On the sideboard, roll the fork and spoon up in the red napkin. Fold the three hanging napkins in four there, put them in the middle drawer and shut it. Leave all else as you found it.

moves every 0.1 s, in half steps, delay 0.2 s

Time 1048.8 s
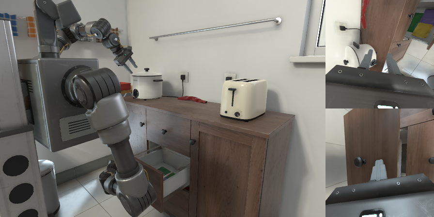C513 R462645502528546584515411544000e479607393 L455508555548574547447567449040e366455543

R545500541
R546500543
R546500543
R546500543
R545500541
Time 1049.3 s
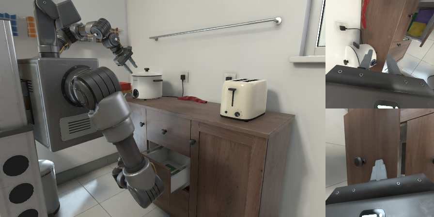C513 R472645512528546584515411544000e486604400 L455508555548574547447567449040e366454543

R545500541
R543500540
R544500539
R541500536
R539500535
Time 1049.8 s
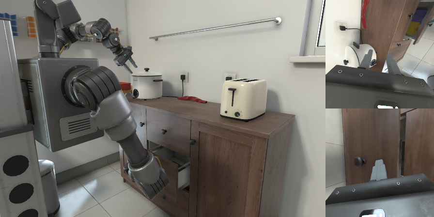C513 R483645522528546584515411544000e490601406 L455508555548574547447567449040e366454543

R536500533
R533500529
R530500527
R530500524
R524500521
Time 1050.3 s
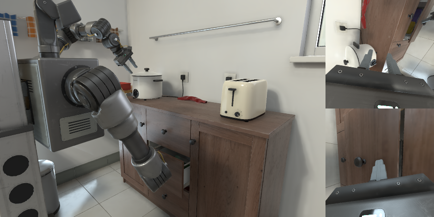C513 R491645530528546584515411544000e493598413 L455508555548574547447567449040e366454543

R521500516
R516500513
R513500509
R510500507
hold
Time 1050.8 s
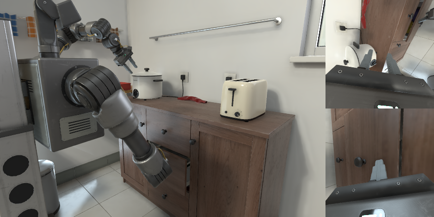C513 R496645535528546584515411544000e493597416 L455508555548574547447567449040e366454543

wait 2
R510500507
R513500509
R517500511
R517500511
R517500511
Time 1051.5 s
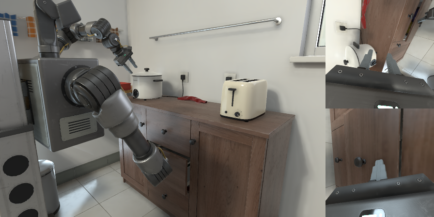C513 R497645536528546584515411544000e493596417 L455508555548574547447567449040e366454543

R515500510
R517500511
R517500511
R517500511
R515500510
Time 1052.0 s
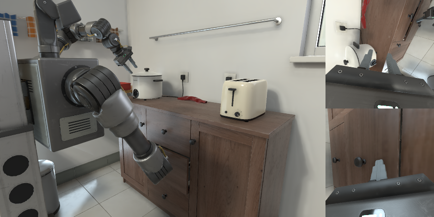C513 R499645538528546584515411543000e494596419 L455508555548574547447567449040e366454543

R515500510
R515500510
R517500511
R517500511
R515500510
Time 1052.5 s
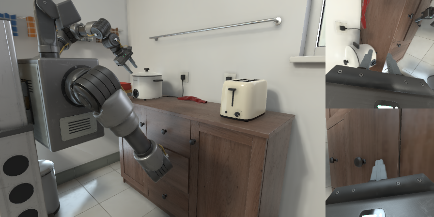C513 R501645540528546584514411543000e494595421 L455508555548574547447567449040e366454543

R515500510
R515500510
R515500510
R518500512
R500502500500500500500
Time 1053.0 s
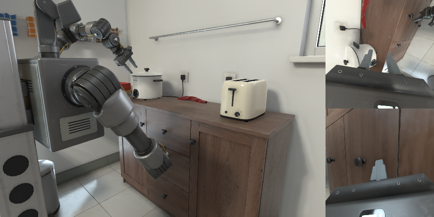C513 R503645542528546584515411544000e494594423 L455508555548574547447567449040e366454543

R503502499500502500500
hold
hold
hold
hold
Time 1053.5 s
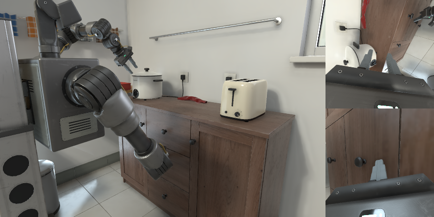C513 R503646542528546584515411544000e494594423 L456508555548574547447567449040e366454543

R493496486501502498510
R484492470
R473492461501500498500
R474488459503500499512
R475488457503498499500
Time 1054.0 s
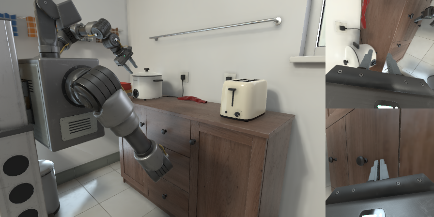C513 R501645539529546584515411543010e494595420 L456508555548574547447567449040e366454543

R477484456501494498512
R477480451500492500500
R479476448500492500511
R480472446500492500500
R480468444500492500512
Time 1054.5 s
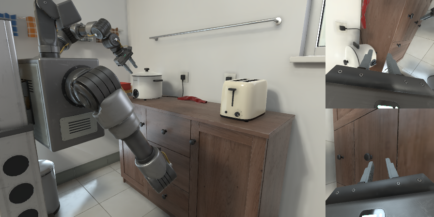C513 R495641527527545585513411543034e497598407 L456508555548574547447567449040e366454543

R479466441500492500500
R480462436500492500512
R481460435500492500500
R483458436503494499500e526486446
R489472459502496501500e518490466
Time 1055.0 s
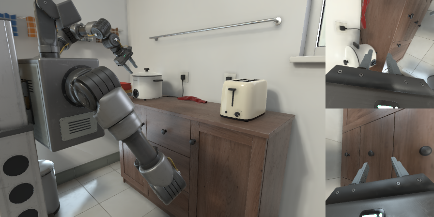C513 R489631509520545587509411545070e505596389 L456508555548574547447567449040e366454543

Re505496489
R500500500500500500500
hold
hold
hold
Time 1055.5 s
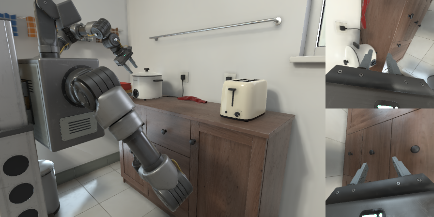C513 R487626502517545588508411544070e507594384 L456508555548574547447567449040e366454543

hold
hold
hold
hold
hold
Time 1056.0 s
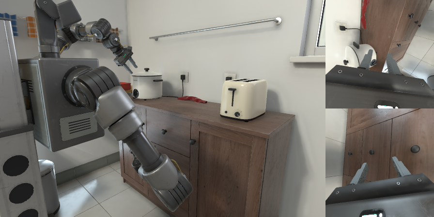C513 R487626502517545588508411544070e507594384 L456508555548574547447567449040e366454543

hold
hold
hold
hold
hold
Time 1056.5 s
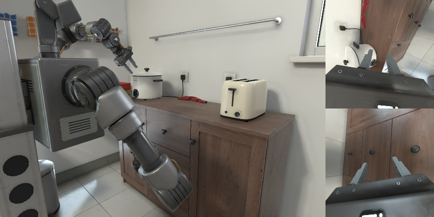C513 R487626502517545588508411544070e507594384 L456508555548574547447567449040e366454543

done
